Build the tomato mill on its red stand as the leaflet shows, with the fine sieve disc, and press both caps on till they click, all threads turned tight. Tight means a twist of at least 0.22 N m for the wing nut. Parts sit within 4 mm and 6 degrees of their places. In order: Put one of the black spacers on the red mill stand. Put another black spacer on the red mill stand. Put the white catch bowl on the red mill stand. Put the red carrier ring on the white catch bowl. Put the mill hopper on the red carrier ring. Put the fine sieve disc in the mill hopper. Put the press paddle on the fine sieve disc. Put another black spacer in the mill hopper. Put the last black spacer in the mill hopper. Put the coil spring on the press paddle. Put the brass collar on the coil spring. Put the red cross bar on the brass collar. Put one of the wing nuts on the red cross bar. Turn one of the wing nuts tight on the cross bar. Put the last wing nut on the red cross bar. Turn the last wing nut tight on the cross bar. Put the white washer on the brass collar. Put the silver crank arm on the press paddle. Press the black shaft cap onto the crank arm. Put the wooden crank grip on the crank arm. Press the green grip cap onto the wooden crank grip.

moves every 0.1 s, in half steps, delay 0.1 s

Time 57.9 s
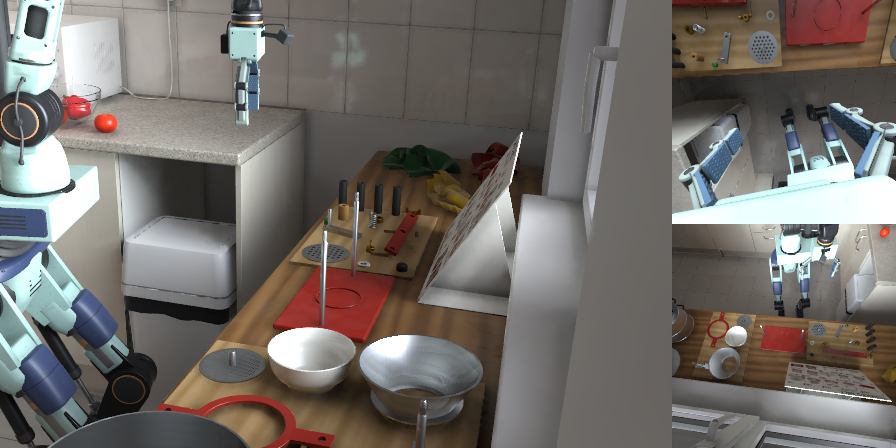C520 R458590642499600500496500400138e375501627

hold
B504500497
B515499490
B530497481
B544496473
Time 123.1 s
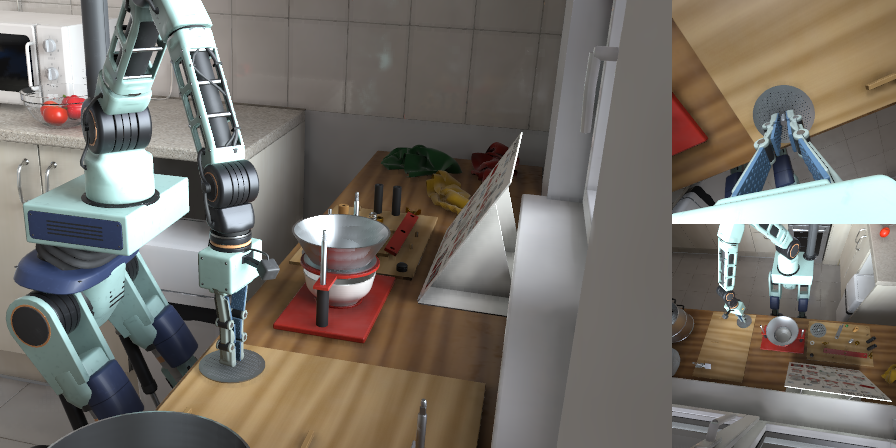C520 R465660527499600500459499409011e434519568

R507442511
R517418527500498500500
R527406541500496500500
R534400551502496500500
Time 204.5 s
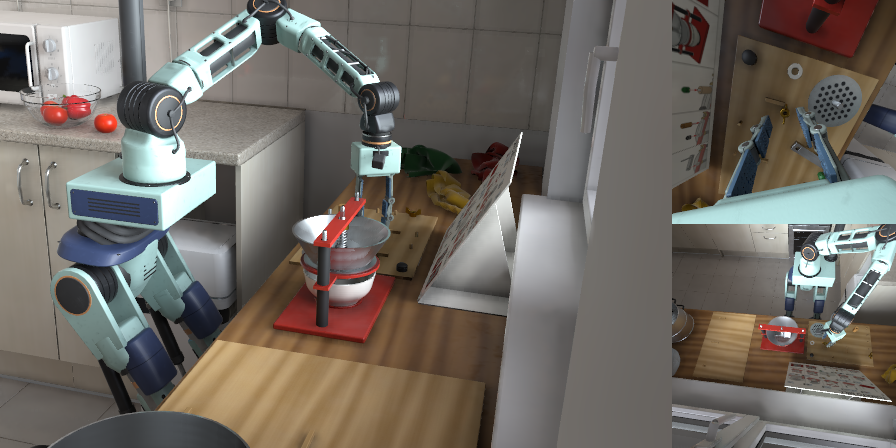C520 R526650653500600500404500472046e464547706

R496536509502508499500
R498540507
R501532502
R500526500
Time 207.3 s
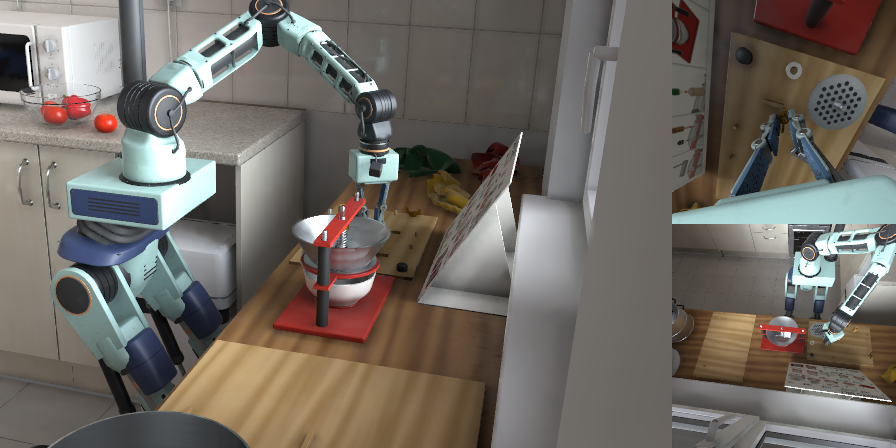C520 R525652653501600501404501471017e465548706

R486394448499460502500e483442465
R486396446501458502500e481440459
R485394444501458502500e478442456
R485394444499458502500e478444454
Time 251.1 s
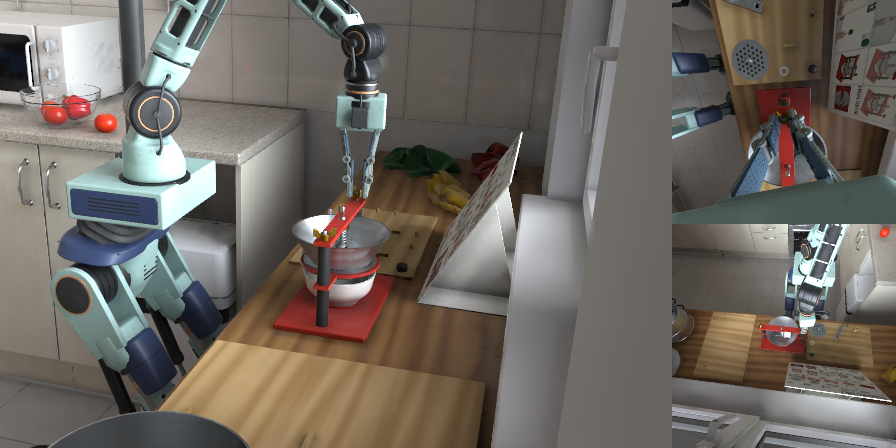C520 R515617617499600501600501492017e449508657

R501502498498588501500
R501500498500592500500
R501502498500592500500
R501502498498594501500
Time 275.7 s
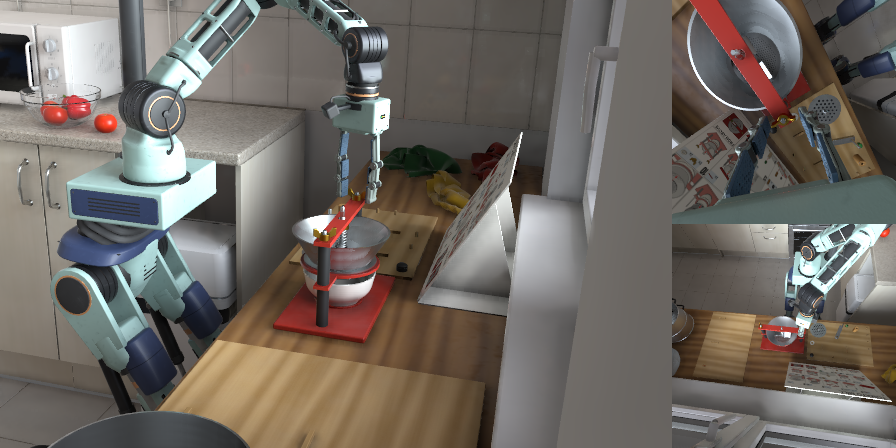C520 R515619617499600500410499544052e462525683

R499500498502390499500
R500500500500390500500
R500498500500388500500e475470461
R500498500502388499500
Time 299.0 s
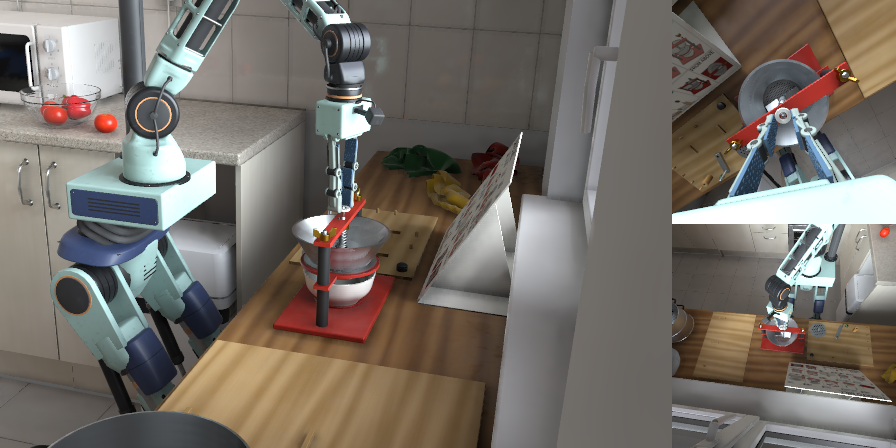C520 R507615590500600499444500417027e455511653

R500516500
R500514500
R500508500
hold
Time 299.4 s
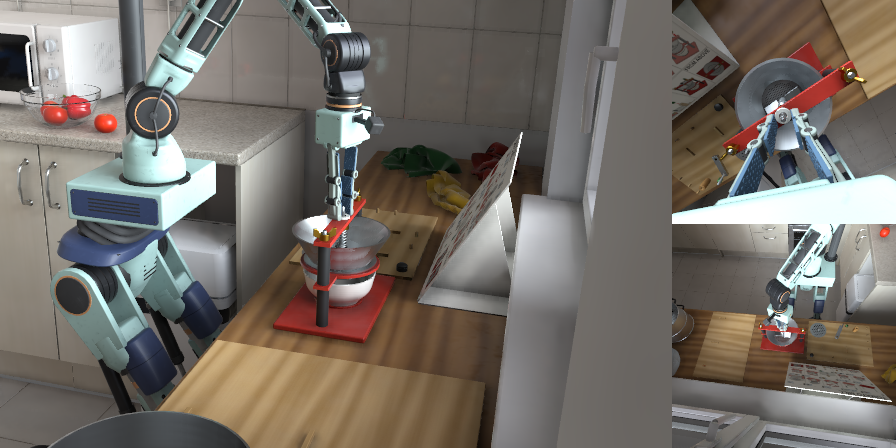C520 R507619591500600499444500417027e457512653

R500502500
hold
R500502500500500500516
hold
hold
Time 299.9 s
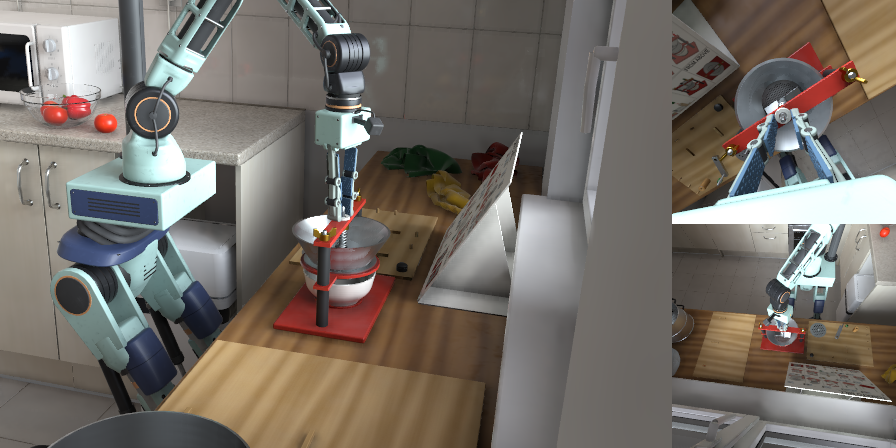C520 R507619590500600499444500417029e457512653

hold
R500498500
R500476500e491496506
R501452504e480488509
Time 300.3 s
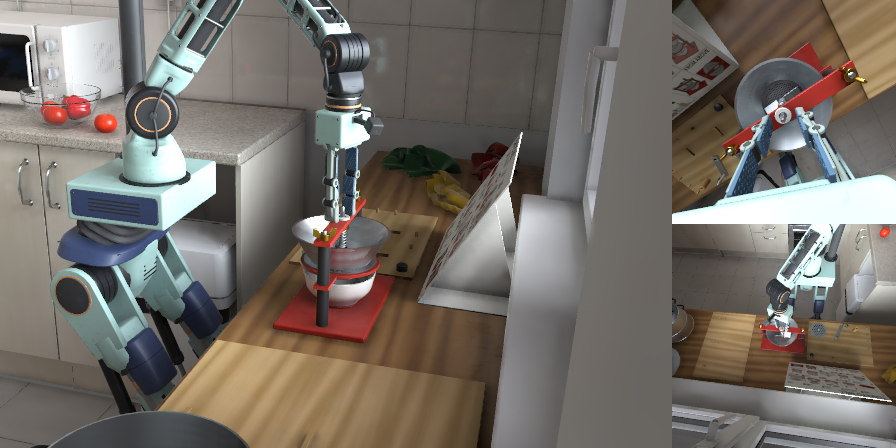C520 R507619591500600500444500417043e457512653

R500444523e466482513
R500452546e458478519
R501466582e445476529
R503482613e436476533
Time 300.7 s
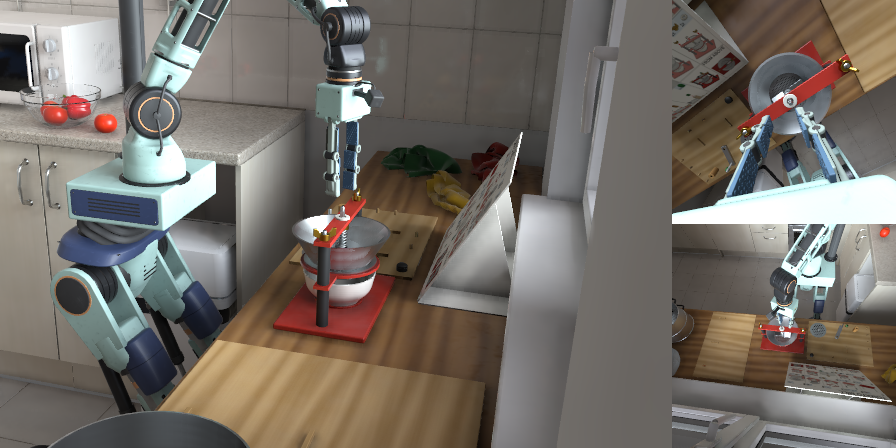C520 R507607598501600499444500417043e450508656

R502494628e438480531
R502504626e448484524
R503528621e467494525
R503550615e488504532
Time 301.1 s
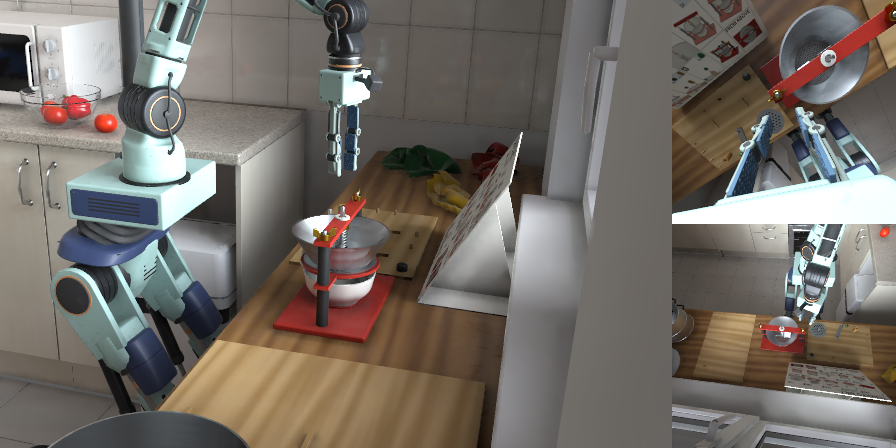C520 R508607625501600499444499417043e436504663

R502564611504500501500e504510540
R502570609e512514545
R503572605e515518548
R503572605e516524554
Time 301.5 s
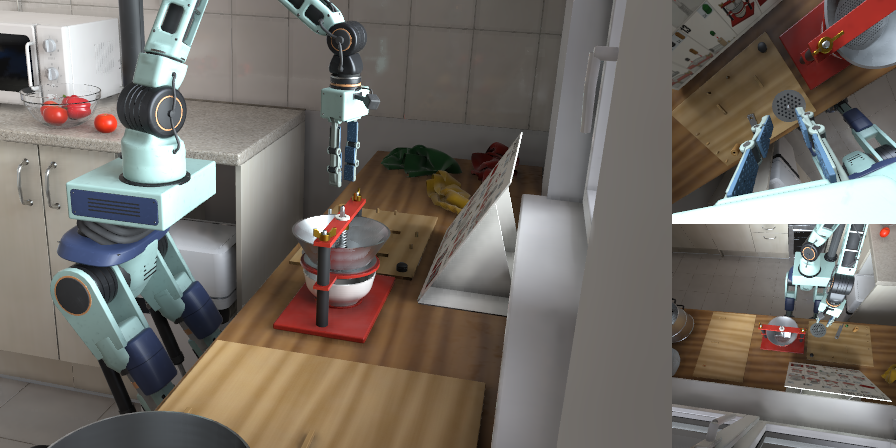C520 R508622649500600500444500417043e436506671

R503570605e517526556
R500570603e517530556
R500566595502498499500e516530552
R503556582e515530543
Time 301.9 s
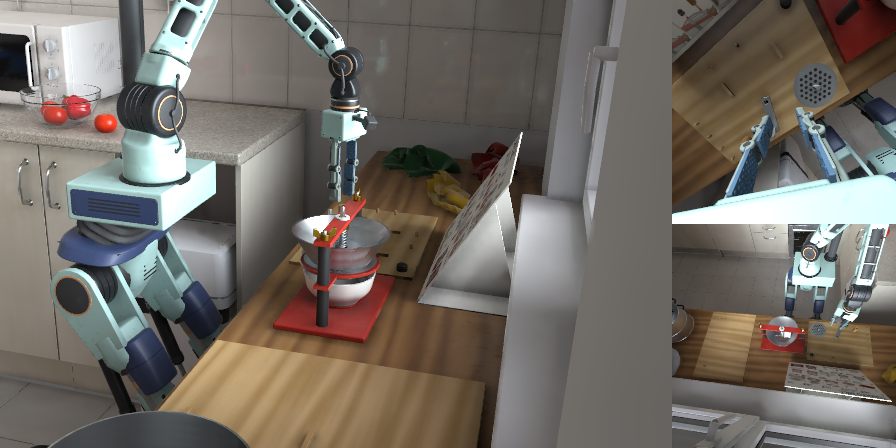C520 R508637672500600499444499417043e440512684

R503542553e513522528
R500528525e510512514
R500516508
R501508502
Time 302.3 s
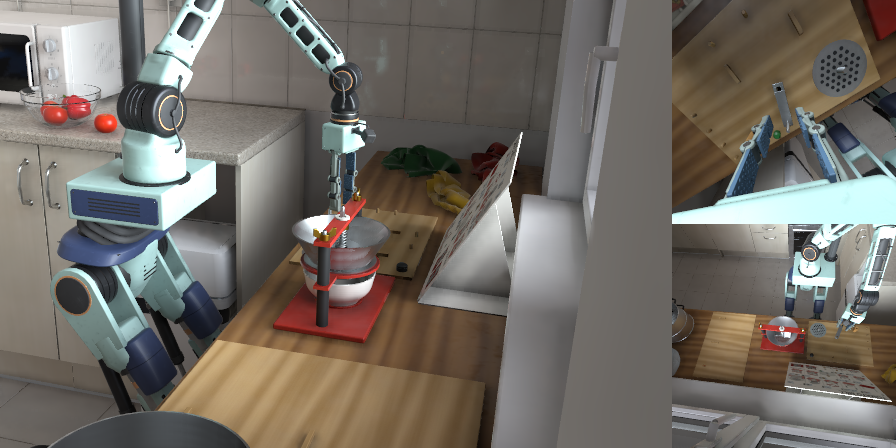C520 R509646681500600499444499417043e443518692

hold
R500500500
hold
hold
R502524499500502500495
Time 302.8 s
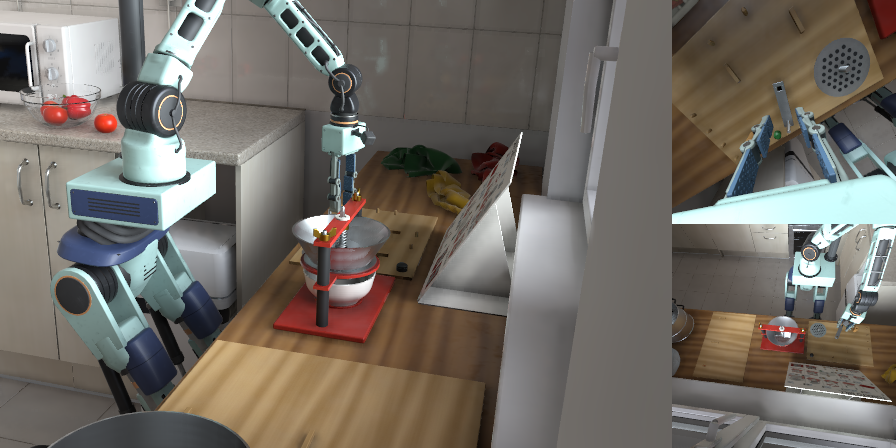C520 R509646682500600500444500417043e444518692

R501548498
R499558498500502500500
R499554498
R500540500
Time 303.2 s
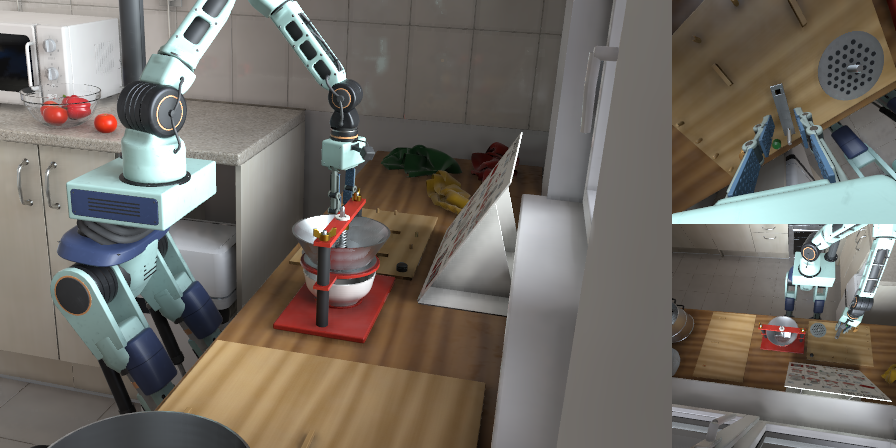C520 R509656681500600500443500418038e449522694

R502524499
R500512500
R500506500
hold
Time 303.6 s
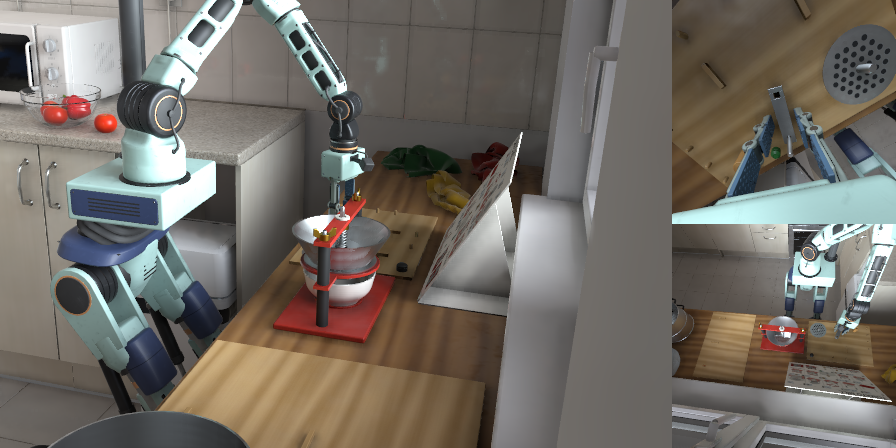C520 R509661681500600500443500418038e453525695

R500500500
hold
hold
R500500500500500500472
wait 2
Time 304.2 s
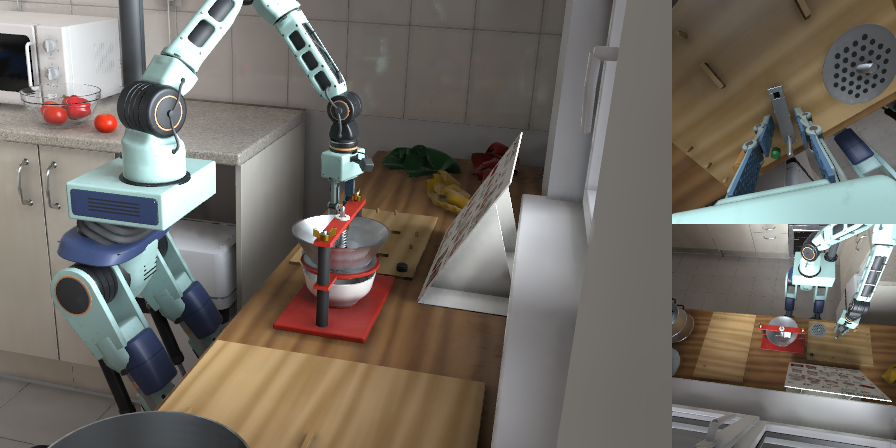C520 R509661681500600500443500418034e453525695

hold
hold
hold
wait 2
R500472494500498500500
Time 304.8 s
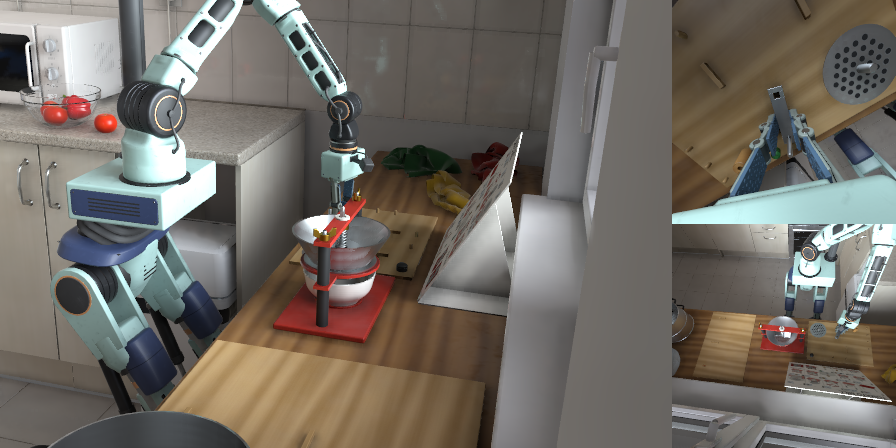C520 R509661681500600500443500418021e453525695

R499440482500492500500e470468481
R494422454500476500500e467454459
R493418427500462500500e469448438
R492418413501456502500e469450429
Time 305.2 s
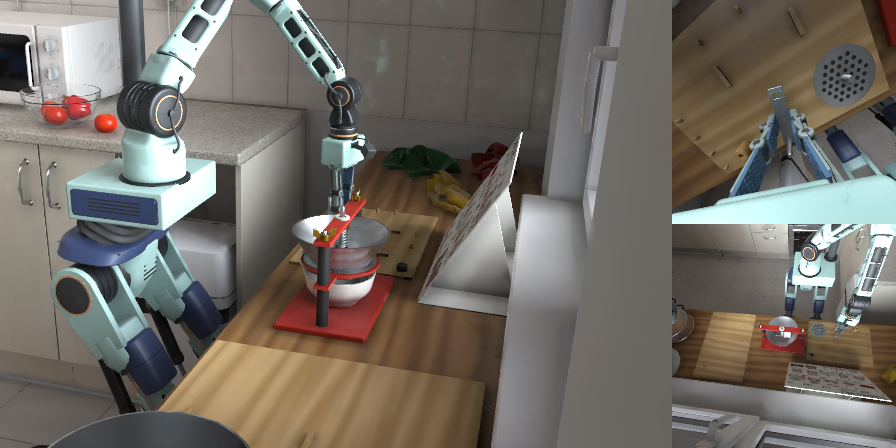C520 R508651676501600500451501413021e447518690

R491418411499454502500
R493418411498454501500
R493418409498454501500
R493416409498454501500
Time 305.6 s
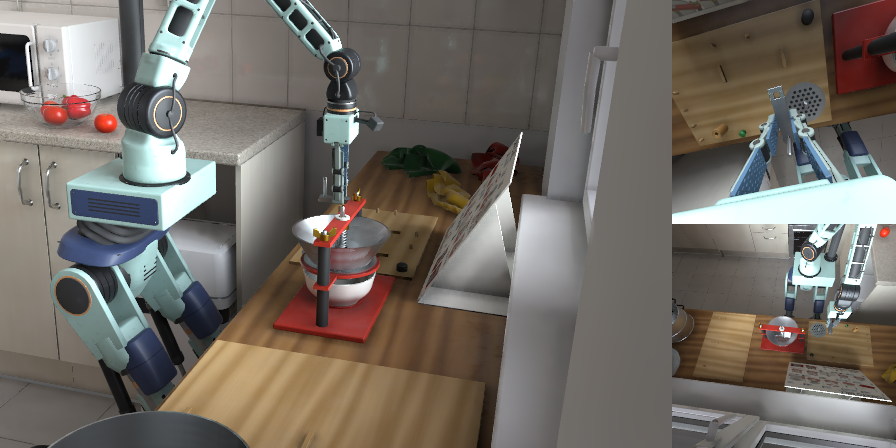C520 R507633658501600501483502402021e440508673

R493418411498454501500
R493422409498452501500
R493430403498450501500
R493446401498450501500
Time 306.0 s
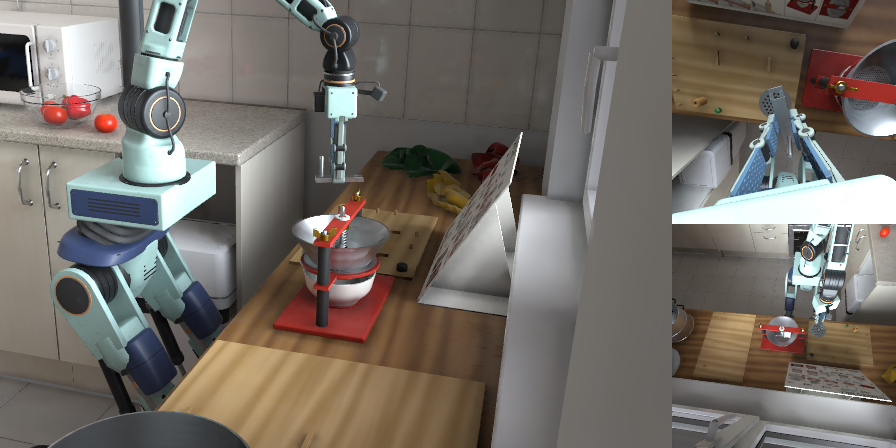C520 R505615638501600502519502402021e431502658

R493462401498448501500
R491480401496448501500e523504492
R491492401496448501500
R493498403498448501500
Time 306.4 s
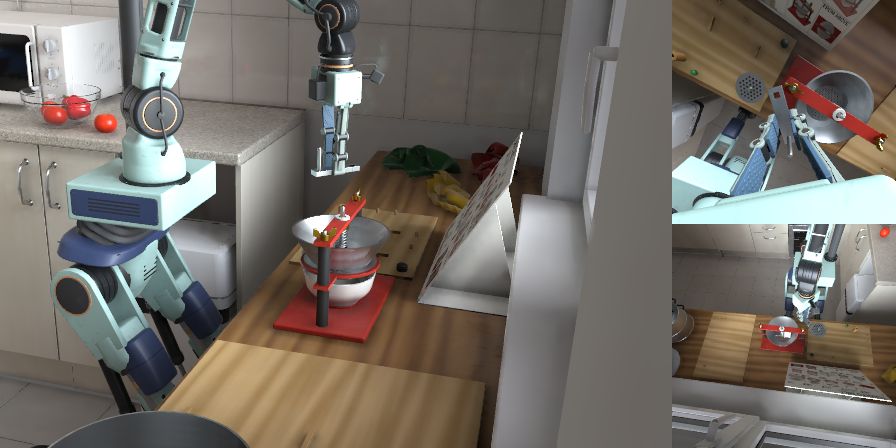C520 R503606616500600502555501417021e431501653

R492500399498448501500
R493502401498448501500
R491506403498450499500
R492508415499454498500
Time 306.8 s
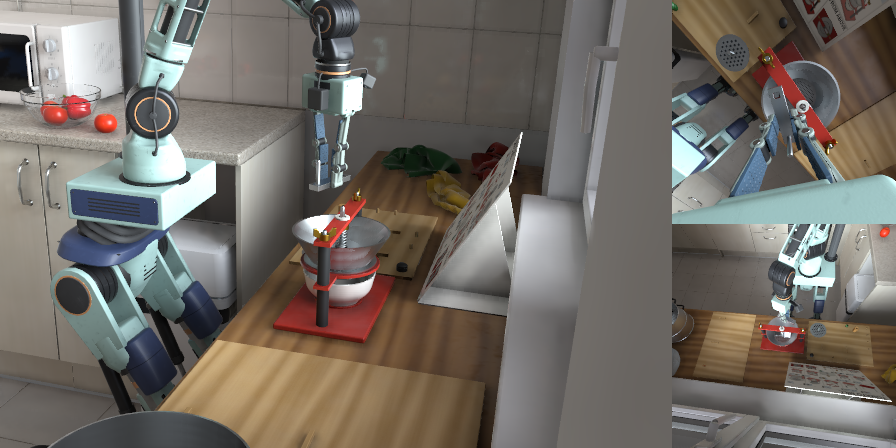C520 R501606594499600501583502445021e441504648

R493508427500460500500
R496514452498474501500e527514483
R497518472498486499500e517510494
R499510490498492499500
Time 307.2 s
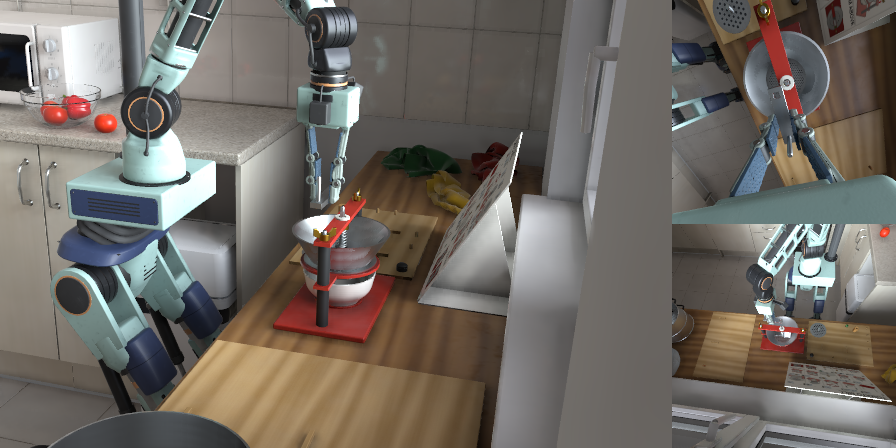C520 R500608578499600502595502470021e449508641

R499502496
hold
hold
hold
hold
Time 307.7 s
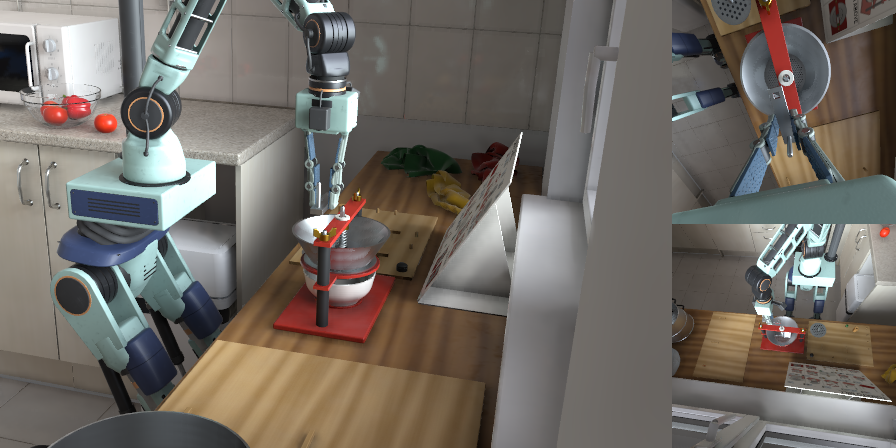C520 R499609577499600501596501473021e449508641

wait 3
R517504510
R533510516502500499500
R531514515
R519516508
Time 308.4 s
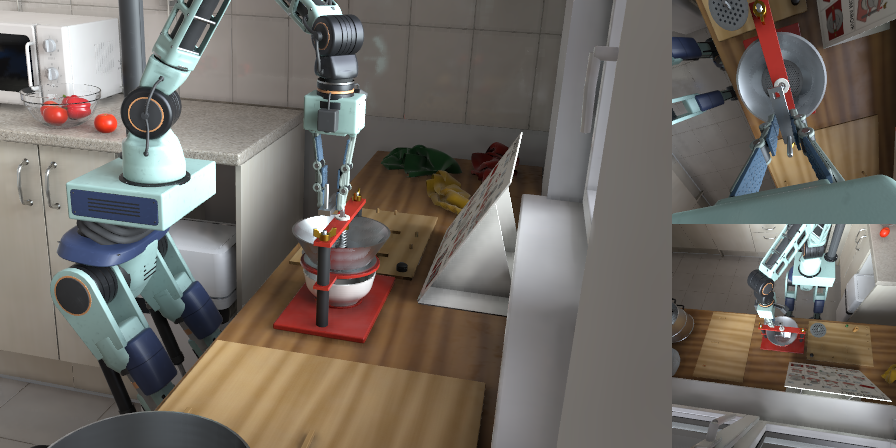C520 R504611579499600502596501473021e452509641

R507518504
R502518501
R500518500
R499516498
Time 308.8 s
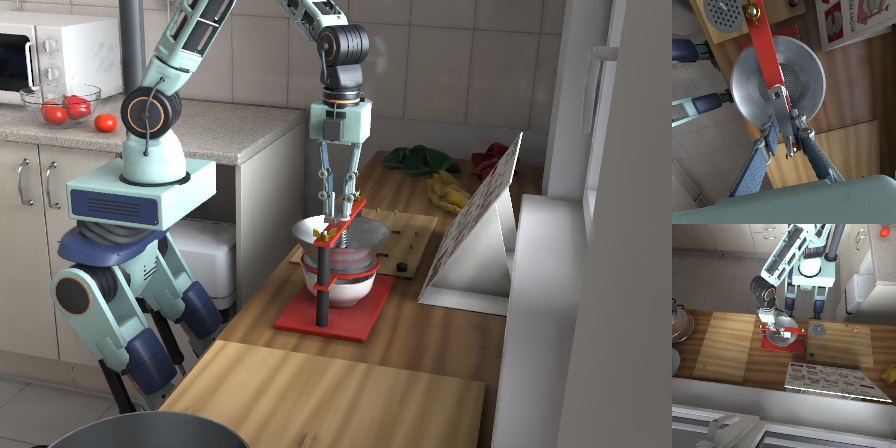C520 R505615580499600502596501473021e454511641

R500516500
R500516500
R500510500
hold
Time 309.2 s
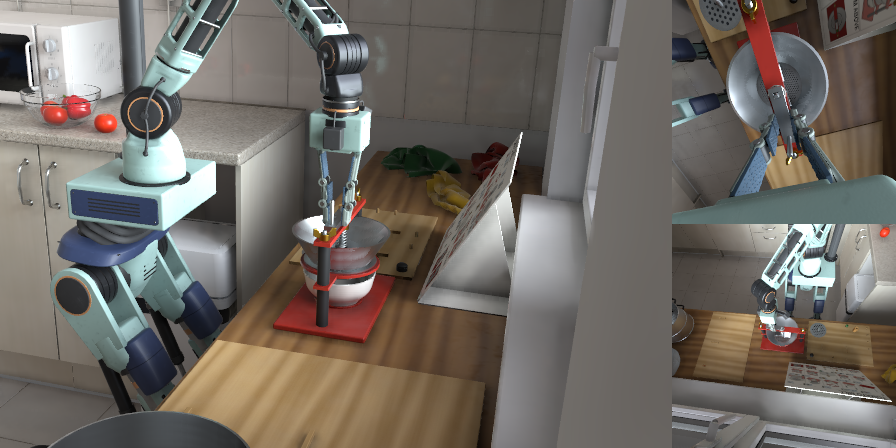C520 R505618580500600502596501473021e456512641

hold
R500502500500500500517
hold
R500500500
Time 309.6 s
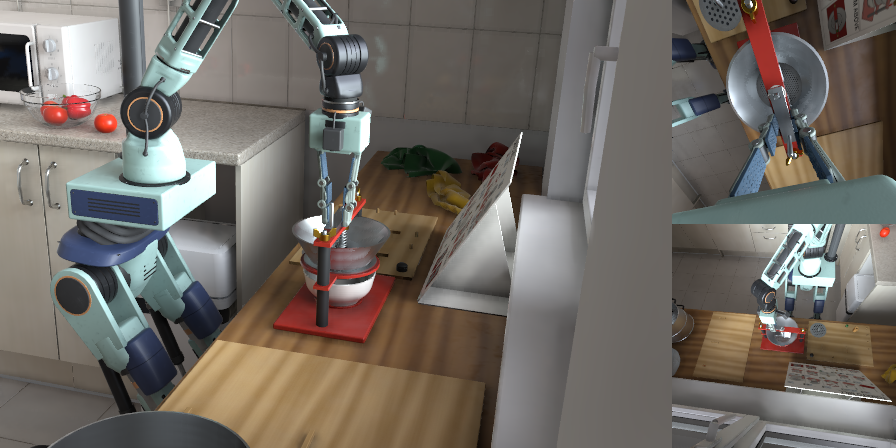C520 R505619580500600502596501473028e456512641

hold
R500486500
R500462500
R509450510500510500500
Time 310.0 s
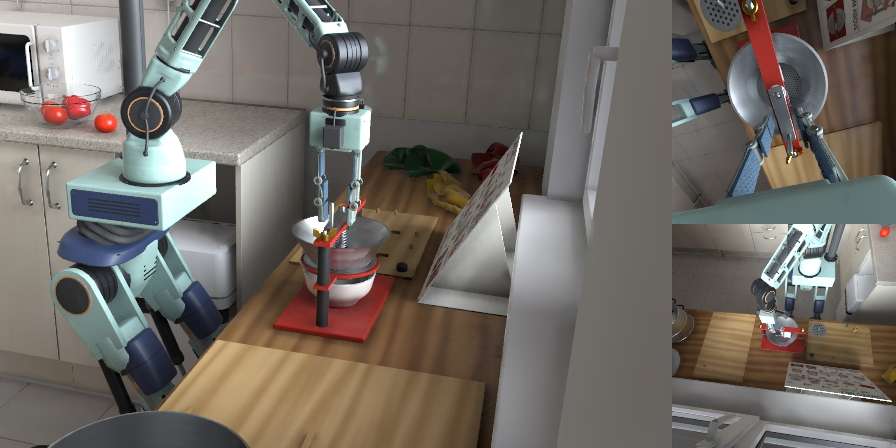C520 R505616580499600502596501473038e455511641

R523452531500528500500
R542462557501550502500e502500541
R560472579498572501500e514506552
R570486593498584501500e521512557
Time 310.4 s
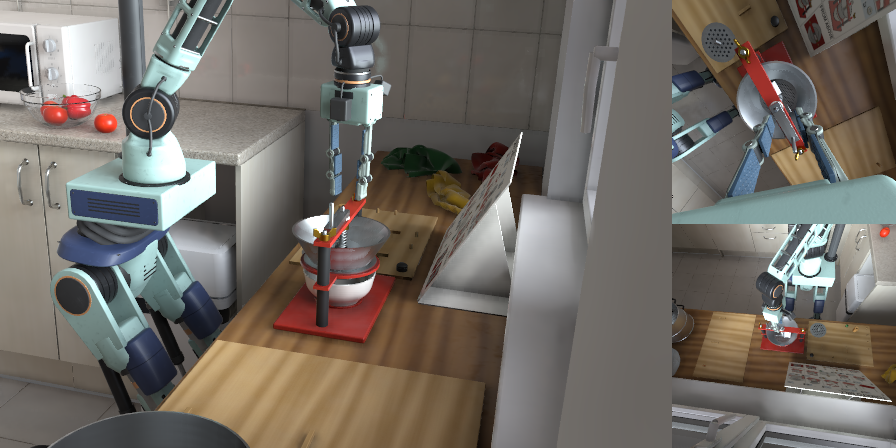C520 R512607588500600502585501447038e453510646

R573498599500588500500e528520559
R568520594500584500500e538530558
R561546583500576500500e543536555
R551572569502564499500e546542548
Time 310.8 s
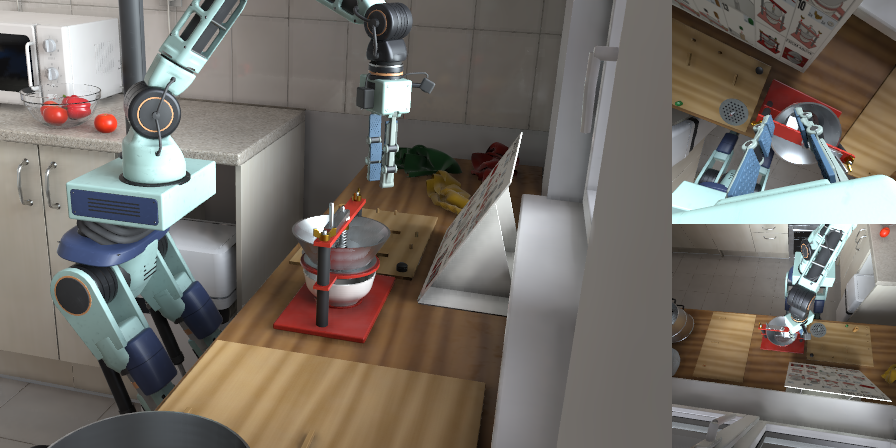C520 R527609609500600500536500407038e459514659

R541592553502550499500e547546537
R533606547502544499500e548552533
R532608543499540498500e545554532
R530604542499538498500e543556530
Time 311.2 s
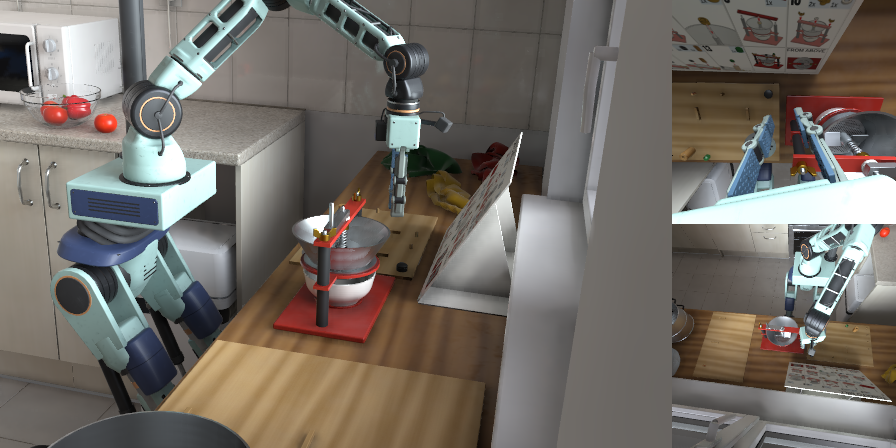C520 R536629621499600500498500400038e469525668

R526592537499534498500e538554525
R519572526501524498500e527542518
R510546514501512498500e519526508
R503526503500504500500e509512502
